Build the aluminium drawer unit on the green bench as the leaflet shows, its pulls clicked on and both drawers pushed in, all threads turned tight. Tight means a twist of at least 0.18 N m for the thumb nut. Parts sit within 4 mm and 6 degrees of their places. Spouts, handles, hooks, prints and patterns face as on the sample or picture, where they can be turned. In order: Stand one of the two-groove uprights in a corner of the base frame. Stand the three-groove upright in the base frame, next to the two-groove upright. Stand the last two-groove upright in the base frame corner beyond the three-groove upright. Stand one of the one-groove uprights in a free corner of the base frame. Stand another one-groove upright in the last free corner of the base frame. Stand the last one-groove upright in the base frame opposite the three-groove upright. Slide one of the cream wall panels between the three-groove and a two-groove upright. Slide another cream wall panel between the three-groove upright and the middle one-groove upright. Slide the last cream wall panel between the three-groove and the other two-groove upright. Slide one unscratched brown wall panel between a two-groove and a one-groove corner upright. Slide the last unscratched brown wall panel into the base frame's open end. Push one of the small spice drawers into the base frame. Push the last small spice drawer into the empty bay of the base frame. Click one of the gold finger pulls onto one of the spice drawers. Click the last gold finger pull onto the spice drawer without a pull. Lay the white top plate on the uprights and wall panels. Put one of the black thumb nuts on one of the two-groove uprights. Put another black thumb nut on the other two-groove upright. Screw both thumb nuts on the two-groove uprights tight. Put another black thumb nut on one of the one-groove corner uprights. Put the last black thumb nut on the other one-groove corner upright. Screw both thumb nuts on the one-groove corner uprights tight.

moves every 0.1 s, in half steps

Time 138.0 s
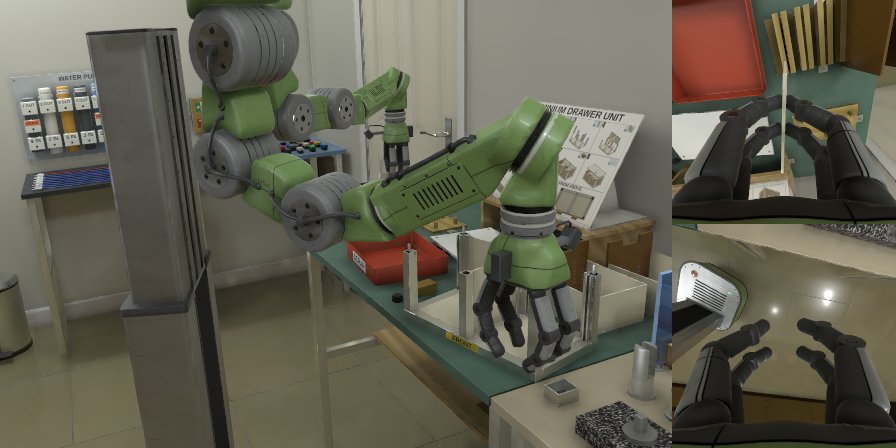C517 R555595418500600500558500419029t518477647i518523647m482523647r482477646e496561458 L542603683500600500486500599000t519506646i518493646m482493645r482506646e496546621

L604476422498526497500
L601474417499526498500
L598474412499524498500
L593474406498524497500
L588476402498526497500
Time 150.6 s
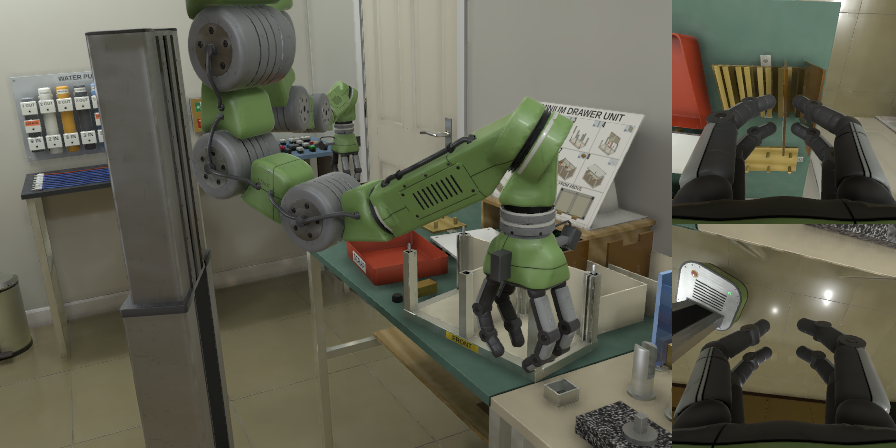C517 R555595418500600500558500419029t518477647i518523647m482523647r482477646e496561458 L503613709499600500460500592018t519517646i518483646m482483646r482517646e482550635

L497516499502500499500
L497522499
L496526498
L499522498499502498500t500498500i500502500m500502500r500498500
L499516498t500495500i500504500m500504500r500495500
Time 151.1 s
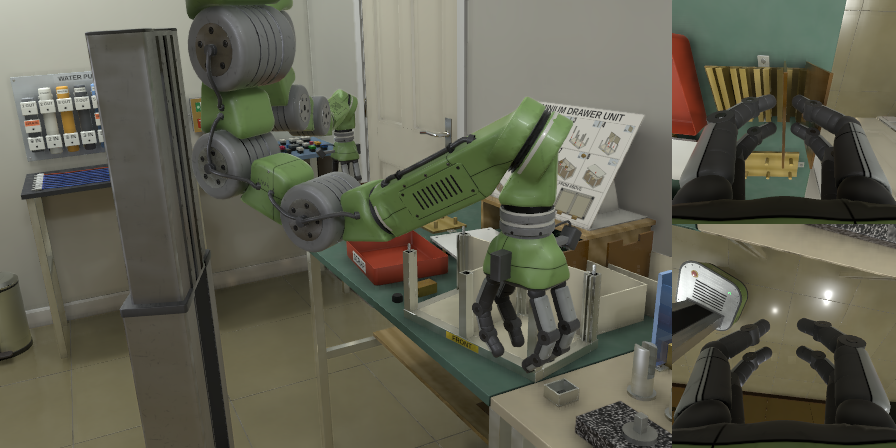C517 R555595418500600500558500419029t518477647i518523647m482523647r482477646e496561458 L503619709500600499461501592016t519515646i518484646m482484646r482516646e482552635

L499508498i500504500m500504500
Lt500495500i500504500m500504500r500495500
L499500498t500495500i500504500m500504500r500495500
Lt500495500i500504500m500504500r500495500
L498500497t500495500i500504500m500505500r500495500
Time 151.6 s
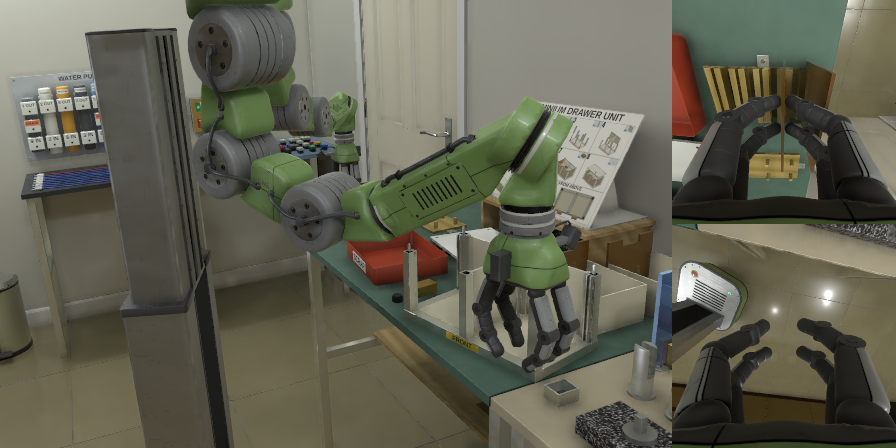C517 R555595418500600500558500419029t518477647i518523647m482523647r482477646e496561458 L503620709500600500461501592003t519508647i518489646m482489646r482509647e482552636

L496500498t500496500i500505500m500505500r500495500
L496502498t500494497i500508496m500508496r500492496
Lt500482489i500527484m500527484r500473484
L499498498t500471479i500541469m500540469r500460468
L499486498t500468476i500544464m500544464r500456463
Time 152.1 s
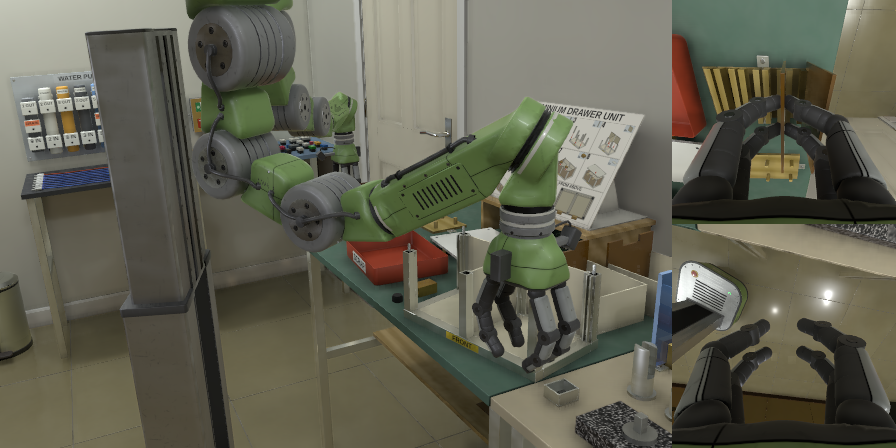C517 R555595418500600500558500419029t518477647i518523647m482523647r482477646e496561458 L503621709500600499461501592000t519505645i518492645m482492645r482505645e482552636

L499472498t500469477r500457464
L499460498t500470478m500543465r500458465
L501450497
L507452496
L518460490
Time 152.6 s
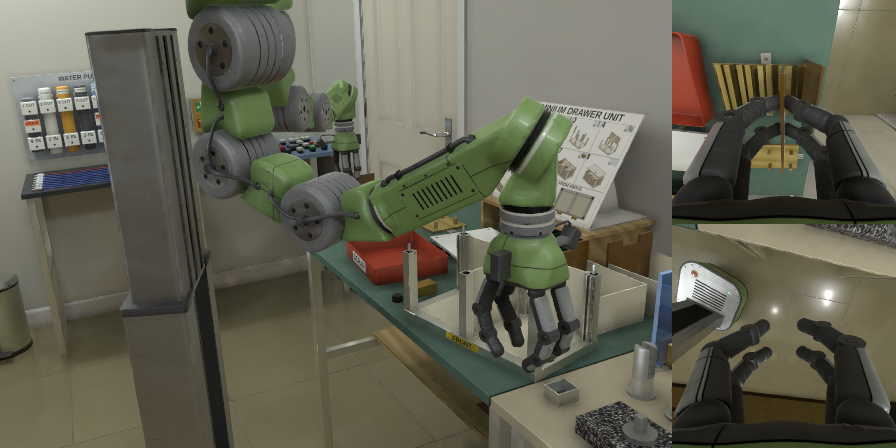C517 R555595418500600500558500419029t518477647i518523647m482523647r482477646e496561458 L504611709500600500461500592000t519504645i518492645m482492645r482505645e482549635

L542472484500498500500
L568478476
L595478465502496499500
L612474456
L619472444501496497500
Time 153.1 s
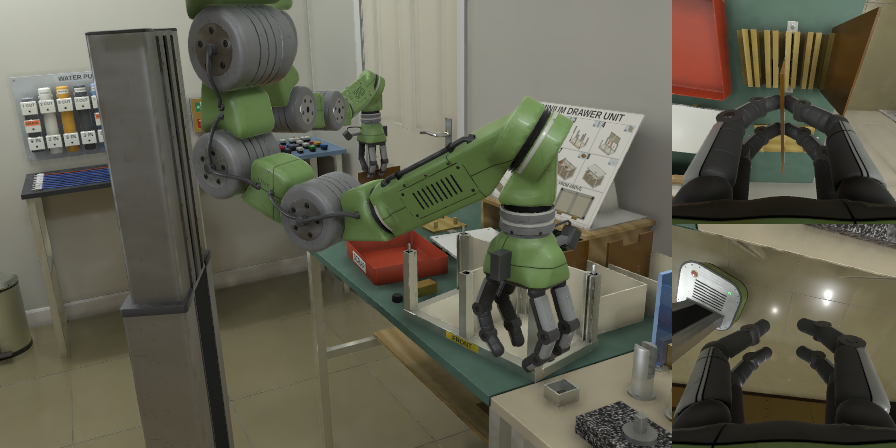C517 R555595418500600500558500419029t518477647i518523647m482523647r482477646e496561458 L526605701501600501459500591000t519504645i518492645m482492645r482505645e491548632

L616472439
L612472434499496498500
L610472431
L605474424501498497500
L604474418501496497500
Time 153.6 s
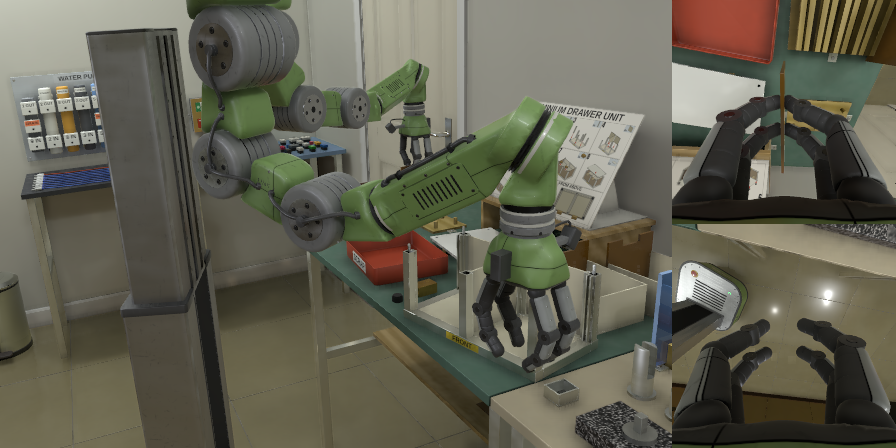C517 R555595418500600500558500419029t518477647i518523647m482523647r482477646e496561458 L555598683502600501456500590000t519504645i518492645m482492645r482505645e504547625

L598472412
L594472407501496497500
L589472404
L584474400499498498500
L580474397499496498500e544484458
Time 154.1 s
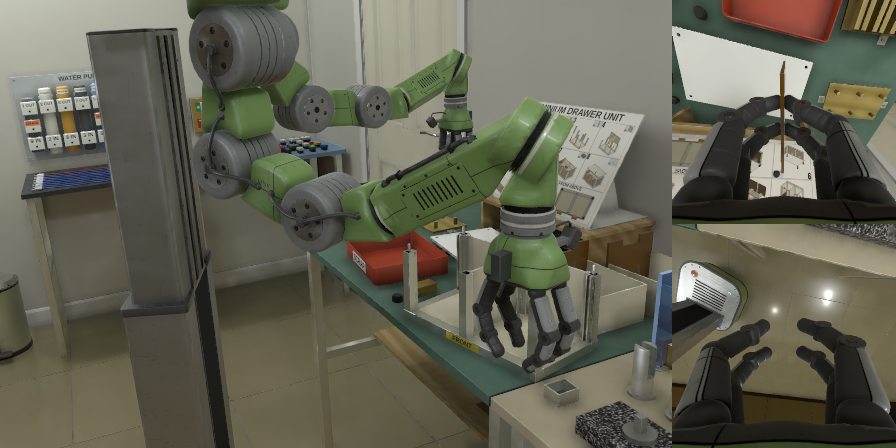C517 R555595418500600500558500419029t518477647i518523647m482523647r482477646e496561458 L580592659502600501454500589000t519504645i518492645m482492645r482505645e516545614

L577476392e542486455
L569476388502498499500e537490451
L564478384501498497500e536492449
L559480380501496497500e533492449
L554480379499496498500e532492447
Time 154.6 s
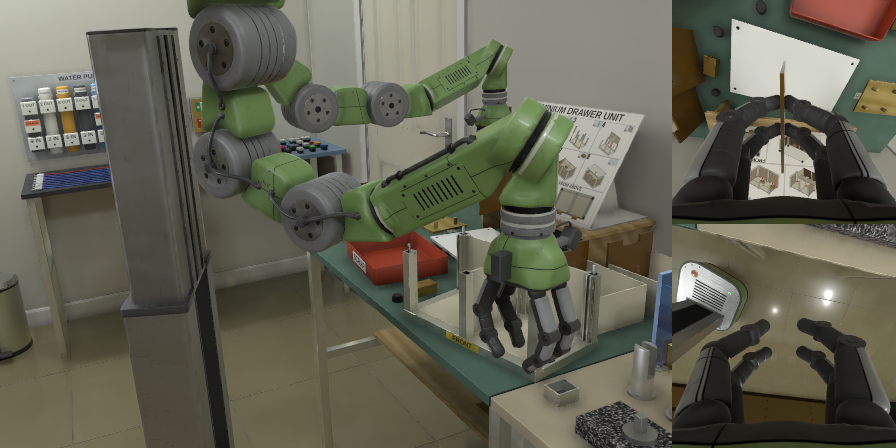C517 R555595417500600500558500419029t518477647i518523647m482523647r482477646e496561459 L597587629503600503451499587000t519504645i518492645m482492645r482505645e525542601

L547480377499496498500e528492445
L541480375
L535480373499498498500
L528482370499496498500
L523482369
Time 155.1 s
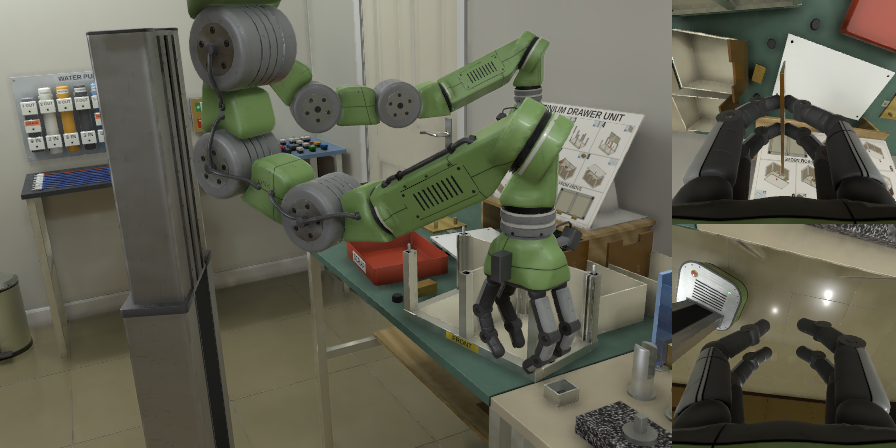C517 R555595417500600500558500419029t518477647i518523647m482523647r482477646e496561459 L608583596504600503448500585000t519504645i518492645m482492645r482505645e531541586

L517482368501496497500
L510480368
L503482368499498498500
L498482369499498498500
L491484369500496500500
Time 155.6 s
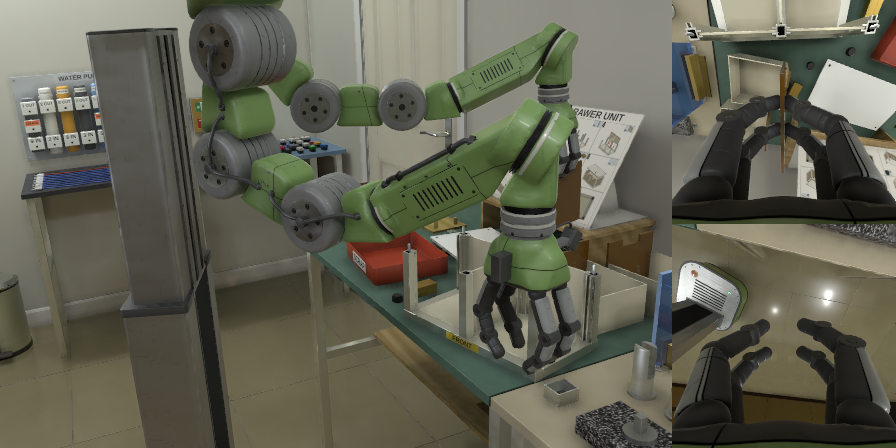C517 R555595417500600500558500419029t518477647i518523647m482523647r482477646e496561459 L610579565505600503446500584000t519504645i518492645m482492645r482505645e533539569

L484484369500496500500
L478486370499496498500
L472486372
L465486374499498498500e490488435
L459488375500498500500e488486436
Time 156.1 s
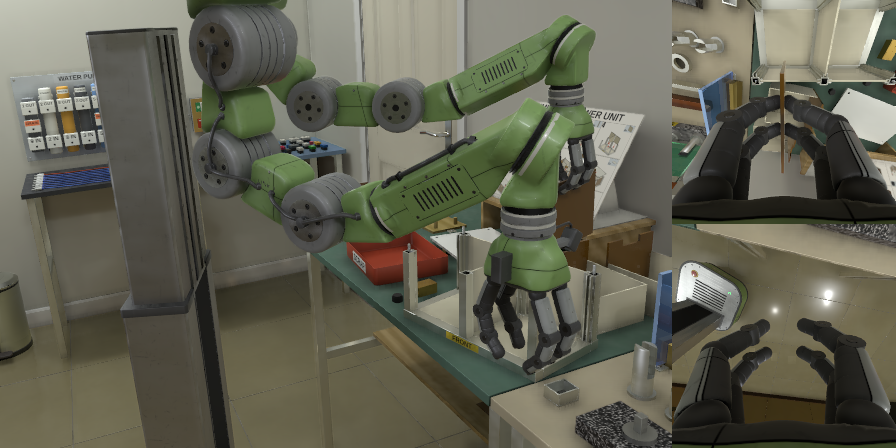C517 R555595417500600500558500419029t518477647i518523647m482523647r482477646e496561459 L604575527505600504443500582000t519504645i518492645m482492645r482505645e531537552

L456490378499496498500e486490437
L455500390e484498444
L457510408499498498500
L467522438
L480526463
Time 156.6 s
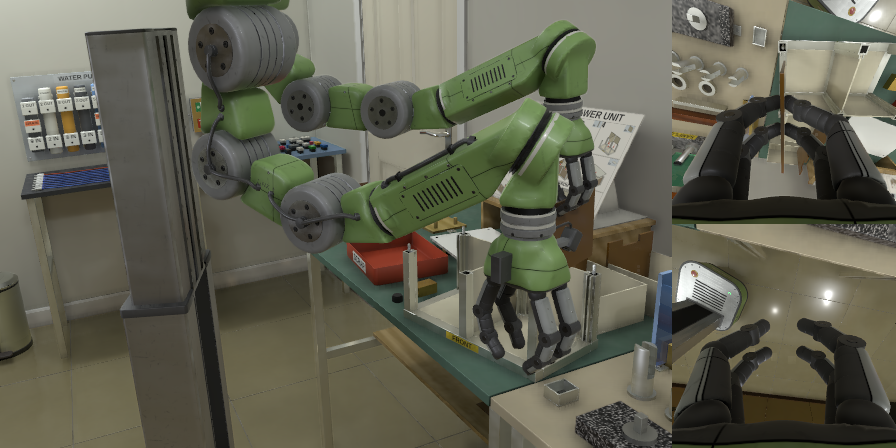C517 R555595417500600500558500419029t518477647i518523647m482523647r482477646e496561459 L594578503506600505442500581000t519504645i518492645m482492645r482505645e527537539

L488522486
L493512497t499471479m500543464
L497504502
L498500504
hold
hold
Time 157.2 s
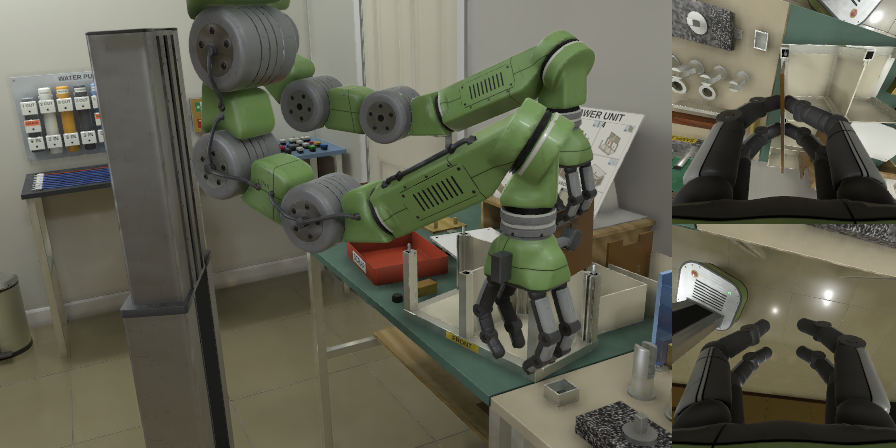C517 R555595417500600500558500419029t518477647i518523647m482523647r482477646e496561459 L594581502506600504442500581000t518504645i518492645m482493645r482505645e526540538

hold
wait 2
L494498506
L496498508
hold
hold
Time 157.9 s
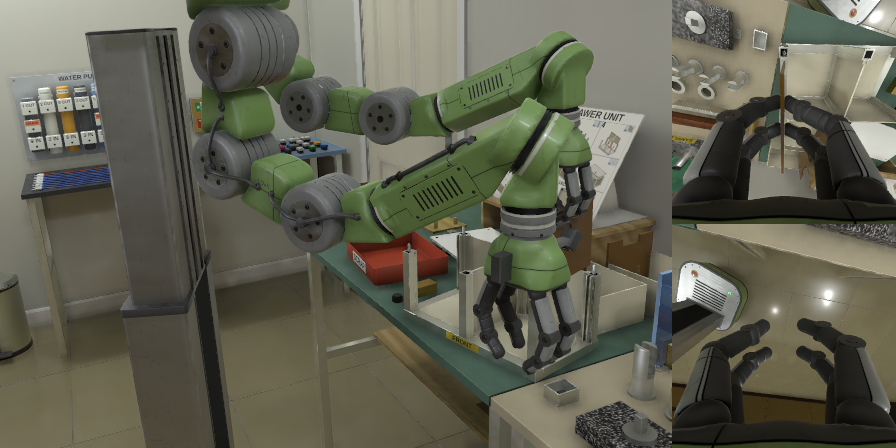C517 R555595417500600500558500419029t518477647i518523647m482523647r482477646e496561459 L593581503506600504442500581000t518504645i518492645m482493645r482505645e526540539

hold
L495502503
L495506503497502499500
L495510503
L495512503499502498500
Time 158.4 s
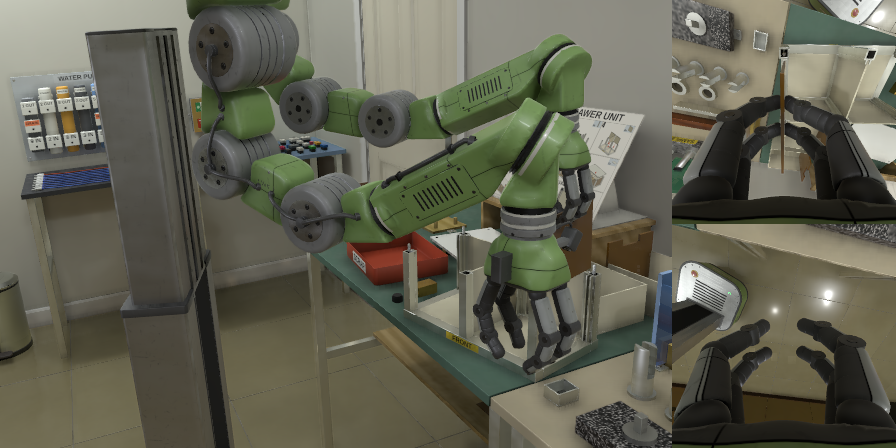C517 R555595417500600500558500419029t518477647i518523647m482523647r482477646e496561459 L593582503506600503442501582000t518504645i518492645m482493645r482505645e525541539

L494510502
L492506498
L493504497
L493504500498500501500
L499502506497500502500
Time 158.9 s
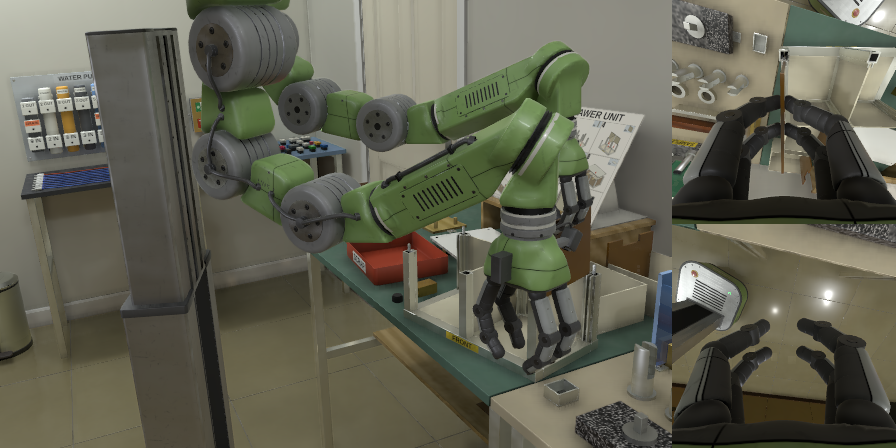C517 R555595417500600500558500419029t518477647i518523647m482523647r482477646e496561459 L592585502506600502443502582000t518504645i518492645m482493645r482505645e524543539

L504502509496500505500
L507502510494500506500
L507500510494500506500
hold
L499498503
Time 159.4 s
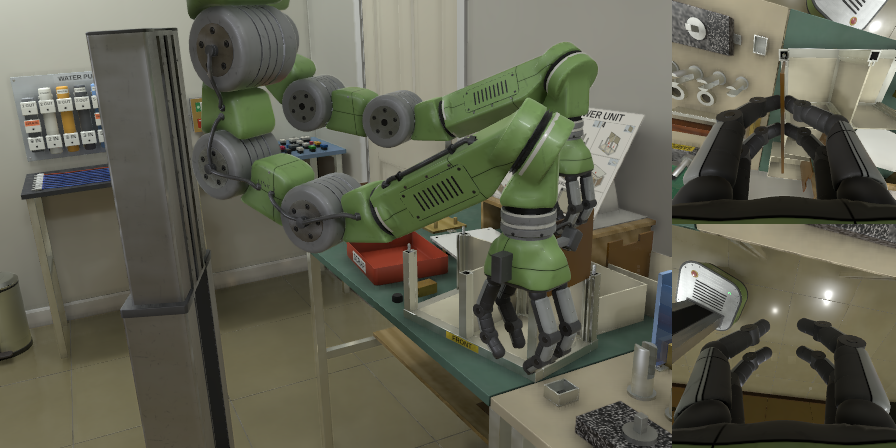C517 R555595417500600500558500419029t518477647i518523647m482523647r482477646e496561459 L594586504502600499443502582000t518504645i518492645m482493645r482505645e527542541

hold
hold
hold
hold
L498506504
L498516504
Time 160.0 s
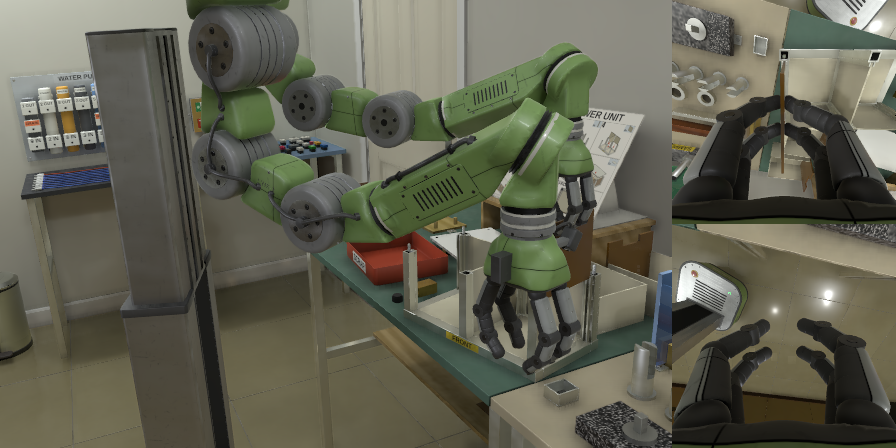C517 R555595417500600500558500419029t518477647i518523647m482523647r482477646e496561459 L594586503502600499443502582000t518504645i518492645m482493645r482505645e527542541

L498534504
L498552504
L498574504
L498586504
L498590504
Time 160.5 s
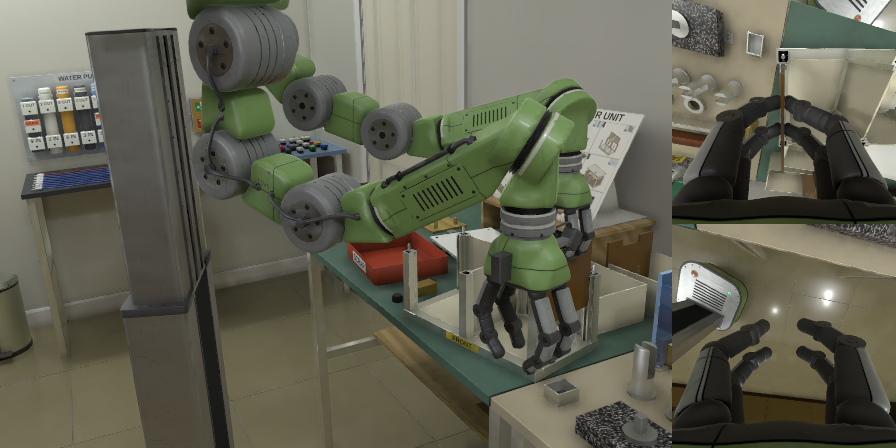C517 R555595417500600500558500419029t518477647i518523647m482523647r482477646e496561459 L594602504501600499443501582000t518504645i518492645m482493645r482505645e526549541

L498582501
L498564501
L497544502
L497524502
L497510502t501471480i500544464r500458466
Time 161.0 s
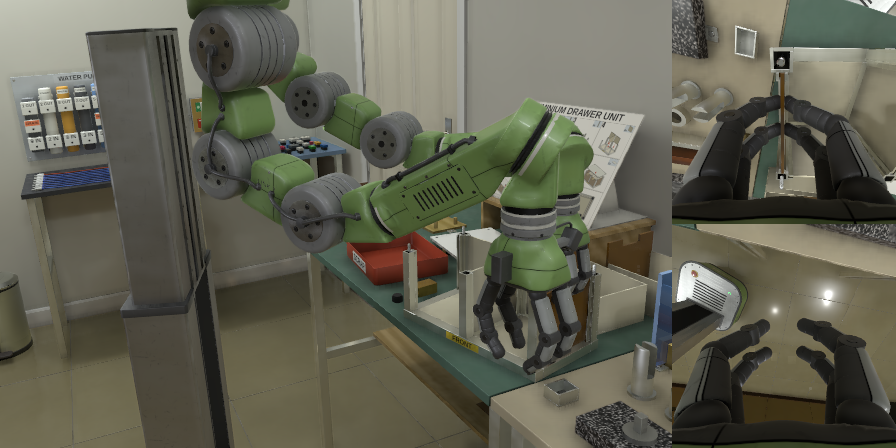C517 R555595417500600500558500419029t518477647i518523647m482523647r482477646e496561459 L594618504501600499443501582000t518504645i518492645m482493645r482505645e525552542

hold
L497500502
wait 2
L497498502t500484491i500526485m500525485r500476486
Lt499500500i500501500m500501500r500499500
L497496502t500501500i500499500m500499500r500501500
L497494502t500501500i500499500m500499500r500501500
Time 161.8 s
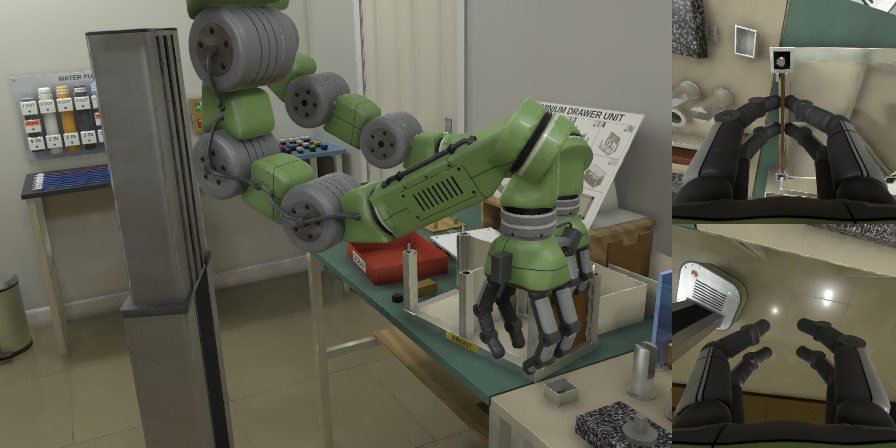C517 R555595417500600500558500419029t518477647i518523647m482523647r482477646e496561459 L595618504502600499443502582001t519507646i518490646m482490646r482508646e525552542

L497484502t500501499i500499499m500499499r500501499
L497472502t500502499i500498499m500499499r500502499
L497460507t500508500i500493500m500493500r500508500
L493458514500502500500t500508501i500493501r500508501
L489464537501504502500t500506501i500496501m500495501
